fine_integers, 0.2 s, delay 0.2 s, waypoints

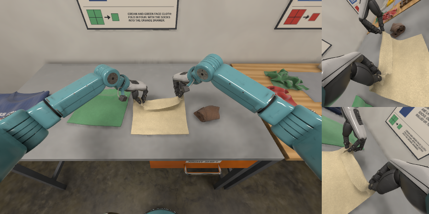R 602 -81 960, 3 2 -100, 85 52 3, 0, tips 15 36 125, 21 48 125, 5 50 126. L 596 96 917, 2 -2 -100, -67 74 -3, 2, tips 16 -40 124, 21 -55 127, 4 -59 123. Base. Head 0 49. Camera 134 0 1398, 66 0 -75, 0 -100 0
60197,-8086,96031,15295,27262,420,0,1541,3619,12458,2113,4788,12486,503,4964,12568,59561,9628,91737,-11220,29263,-417,162,1566,-4012,12415,2140,-5479,12678,414,-5870,12251,0,0,0,14,8498

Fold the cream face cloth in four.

60397,-8085,95831,15198,27266,447,0,2049,7610,10327,1771,2188,10955,494,3530,11690,59761,9629,91537,-11431,29135,-418,36,1989,-7705,10251,1850,-2450,11062,444,-5290,11983,39,-4,-1,17,8497
